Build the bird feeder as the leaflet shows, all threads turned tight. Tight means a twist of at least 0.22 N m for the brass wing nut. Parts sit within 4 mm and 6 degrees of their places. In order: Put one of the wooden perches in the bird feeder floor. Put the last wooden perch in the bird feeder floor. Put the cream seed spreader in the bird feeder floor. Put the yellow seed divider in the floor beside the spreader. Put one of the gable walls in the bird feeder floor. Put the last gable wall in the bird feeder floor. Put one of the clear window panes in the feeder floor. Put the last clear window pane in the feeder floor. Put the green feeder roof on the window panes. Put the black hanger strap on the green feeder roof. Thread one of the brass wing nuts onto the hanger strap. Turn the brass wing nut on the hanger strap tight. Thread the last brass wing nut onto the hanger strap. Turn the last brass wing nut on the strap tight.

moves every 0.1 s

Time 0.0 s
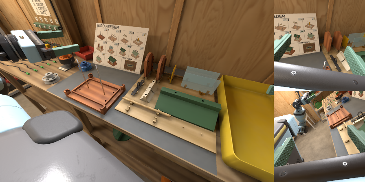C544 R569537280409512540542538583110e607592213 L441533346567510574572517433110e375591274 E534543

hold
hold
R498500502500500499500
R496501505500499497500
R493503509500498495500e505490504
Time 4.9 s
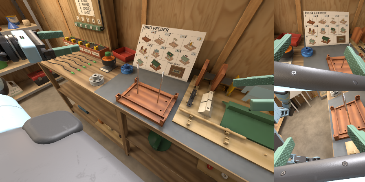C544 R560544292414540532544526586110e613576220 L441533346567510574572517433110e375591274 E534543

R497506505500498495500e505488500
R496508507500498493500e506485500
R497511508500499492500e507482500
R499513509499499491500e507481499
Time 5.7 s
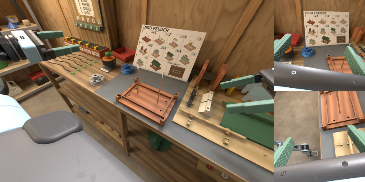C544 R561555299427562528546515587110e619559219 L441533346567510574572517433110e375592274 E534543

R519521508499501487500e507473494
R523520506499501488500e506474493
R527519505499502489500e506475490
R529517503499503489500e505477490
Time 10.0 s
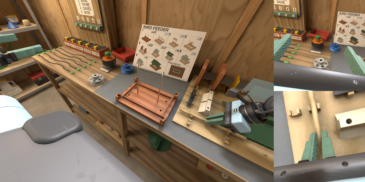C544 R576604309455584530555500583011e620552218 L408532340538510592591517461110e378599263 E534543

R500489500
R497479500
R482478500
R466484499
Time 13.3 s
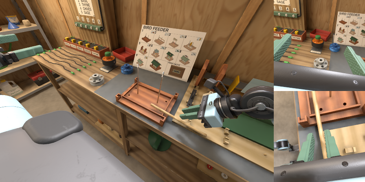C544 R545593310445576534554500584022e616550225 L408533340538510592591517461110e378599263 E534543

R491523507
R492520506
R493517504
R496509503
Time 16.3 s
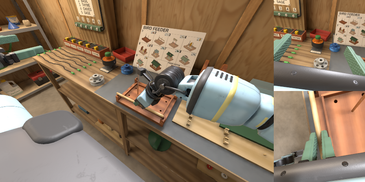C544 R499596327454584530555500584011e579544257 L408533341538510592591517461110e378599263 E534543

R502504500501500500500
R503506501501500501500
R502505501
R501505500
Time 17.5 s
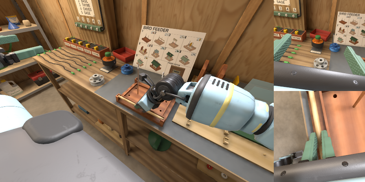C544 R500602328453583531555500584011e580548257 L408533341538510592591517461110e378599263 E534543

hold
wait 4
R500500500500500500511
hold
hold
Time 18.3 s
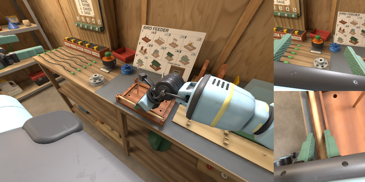C544 R500602328453583531555500584022e580548257 L408533341538510592591517461110e378599263 E534543

hold
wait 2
R503491498
R506481495
R509470493
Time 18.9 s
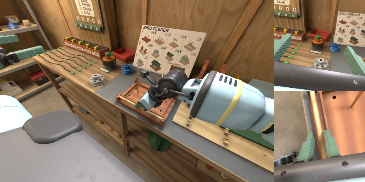C544 R502596326453583531555500584022e582546256 L408533341538510592591517461110e378599263 E534543

R510462493
R507456496
R503453498
R500455499
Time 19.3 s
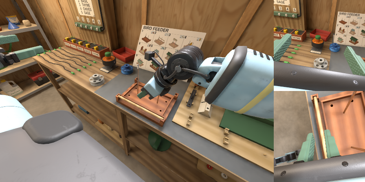C544 R504577325453583531555500584022e585536254 L408533341538510592591517461110e378599263 E534543

R499460499
R499470500
R500479500
R500489500
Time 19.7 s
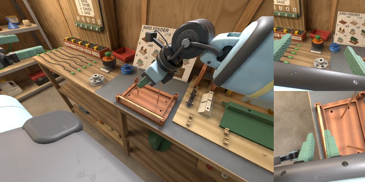C544 R504565325453583531555500584022e584529254 L408533341538510592591517461110e378600263 E534543

hold
hold
R500499500 L500499500
R500493500501500500500e499498500 L500494499e502496503
R500485500e498497500 L499486499e503490505
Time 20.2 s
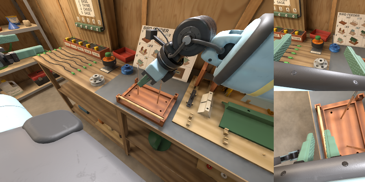C544 R505564325453583532555499584022e584531254 L408533341538509592591517461110e379601264 E534543

R500481500e496495500 L500481499501500500500e504485505
R501485500e496496500 L500484500e503486504
R500493500e496502501 L500492501499500500500e503491503
R500500501499500500500e498507501 L500499502e502497502
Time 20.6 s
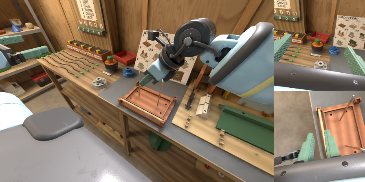C544 R506566328453583531555499584022e584537256 L410535343538509592591517461110e382602268 E534543

hold
R500501500 L500500500
hold
hold
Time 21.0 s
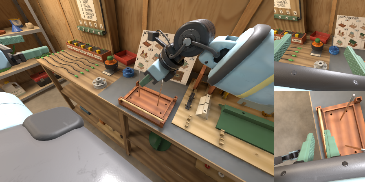C544 R506566327453583531555500584022e584537257 L410535343538510592591517461110e382602268 E534543

B501500503
B503498511
B506497524
B509495536
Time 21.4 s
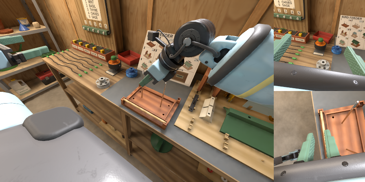C544 R506566328453583531555500584022e584537255 L410534343538510592591517461110e382602270 E534543

B512494547
B514493557
B516492565
B518491571
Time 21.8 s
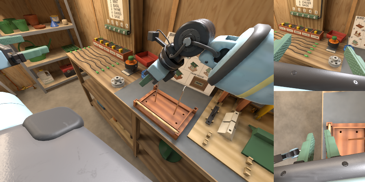C544 R506566328453583531555500584022e584537253 L410534343538510592591517461110e383602271 E534543

B519491574
B519491576
B519491576
B518491574
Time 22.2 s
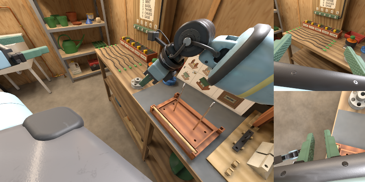C544 R506566328453583531555500584022e584537253 L410534343538510592591517461110e383602271 E534543

B517491569
B516492562
B514493554
B511495544
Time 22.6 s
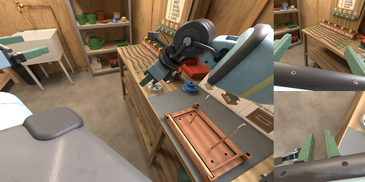C544 R506566327453583531555500584022e584537254 L410534343538510592591517461110e382602270 E534543

B508496532
B505498520
hold
hold
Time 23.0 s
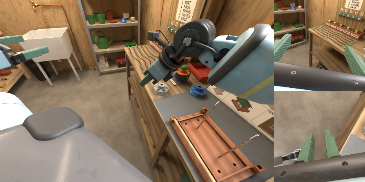C544 R506566327453583531555500584022e584537257 L410534343538510592591517461110e382602268 E534543

hold
hold
hold
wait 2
E498500
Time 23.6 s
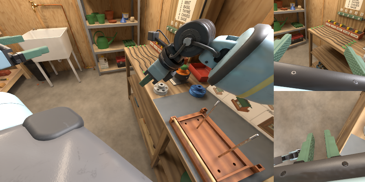C544 R506566327453583531555500584022e584537256 L410534343538510592591517461110e382602268 E534543

E483498
E454495
E419492
E390489
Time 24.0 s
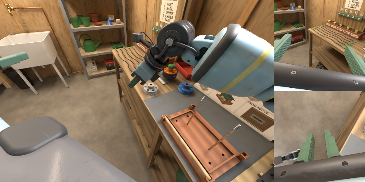C543 R490566327449583523541500591022e578538269 L393535327523510597596517476110e377602249 E525542

E372487
E371486
E385488
E415491
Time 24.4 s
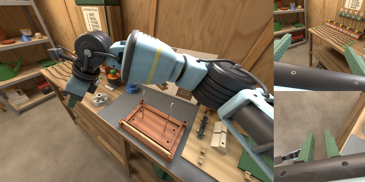C540 R440567307444583494488500599022e545539303 L356536257470510595594517528110e383604181 E494539

E450495
hold
hold
hold
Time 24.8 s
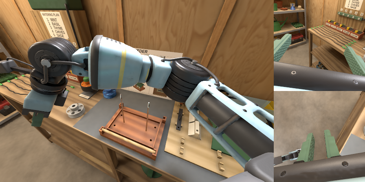C539 R427568295446583484471500596022e531539309 L353537232454510588588517544110e392604162 E484538

hold
hold
hold
R511499504500502499500
R523497508499503497500
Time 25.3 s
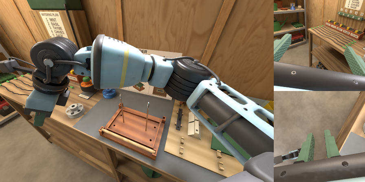C539 R430568296447584485473500596022e533539310 L353537231454510588588517544110e392604162 E484538

R535496512498505495500
R544495514498506494500
R549494516498507493500
R551494517498507493500
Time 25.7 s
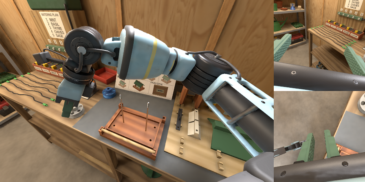C539 R446566302453587487481504598022e547537314 L353537231454510588588517544110e392604162 E484538

R552495517498507493500
R552496518498507493500
R552497518498507493500
R552497519498506493500
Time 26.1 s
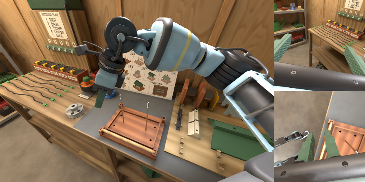C539 R472563310461591489494509599022e565536315 L353537231454510588588517544110e392604162 E484538

R552498519498506494500e541495496
R551499519498506494500e541496494
R551500519498505495500
R551501519498504495500
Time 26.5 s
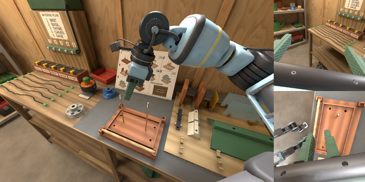C539 R494564319467594490503512599022e582536313 L353537232454510588588517544110e393605162 E484538

R551502520499504495500
R551502520499504495500
R550502519499504496500
R550502520499505496500
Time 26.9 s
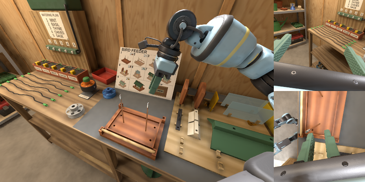C539 R514564327472595490509513599022e598538309 L353537232454510588588517544110e393604162 E484538

R551503520499505496500
R551503520499504495500
R551502520499504495500e523499486
R550502520499504496500
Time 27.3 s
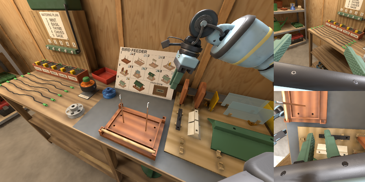C539 R539565336478597490517514598022e609538302 L353537231454510588588517544110e392604161 E484538

R551502519499504496500
R550502519499504496500
R550503520499504495500
R551502520499505495500
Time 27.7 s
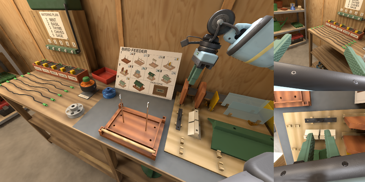C539 R561566345483598490524514596022e617539297 L353536231454510588588517544110e392604161 E484538

R551502520499505496500
R551502520499504496500e506497495
R550503519499504495500e504496496
R550503520499504495500e501498498
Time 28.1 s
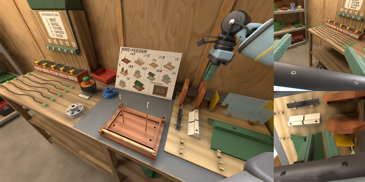C539 R583567354488599488531515594022e620539294 L353537231454510588588517544110e392604162 E484538

R549507521499504496500e498498502
R546512523499504496500
R539523524499503496500
R530533525500503497497
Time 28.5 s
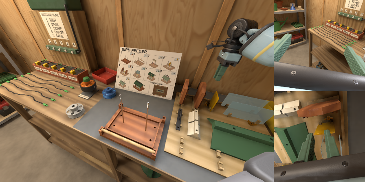C539 R602575364492599487537515592021e617539297 L353537231454510588588517544110e392604162 E484538

R520542525
R512546524500501498500
R505546522
R502543520
